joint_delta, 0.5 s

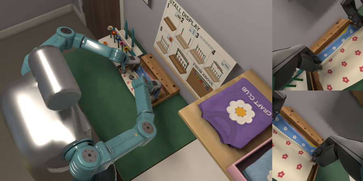R joints 69 0 -84 64 27 -70 73, 575 43 72, 0 0 -100, 100 0 0, 0, tips 14 34 123, 21 45 124, 5 44 124. L joints 65 45 -82 93 34 -55 63, 564 234 65, 0 0 -100, -100 0 0, 0, tips 12 -41 125, 22 -49 125, 4 -51 126. Torso joints 313. Base. Camera 64 -550 1399, 28 42 -86, 85 -53 2

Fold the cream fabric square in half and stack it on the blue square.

R496470502413496556476500t506533484i497480489m500490494 L496473501447495526488500t507463480i497523487m501514492 B500500500
